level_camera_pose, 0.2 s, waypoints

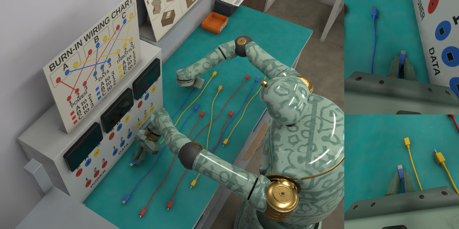R 134 1352 1274, 36 74 56, 84 0 -54, 14. L -148 1353 822, -50 74 -45, -66 0 75, 14. Base. Camera 1369, 0 78 62, 100 0 0
R534838568536574556584500446014 L463838455450574455434500575014 B500500500

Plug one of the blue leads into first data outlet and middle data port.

R532832566534574557586500449000 L464835456448574457436500577000
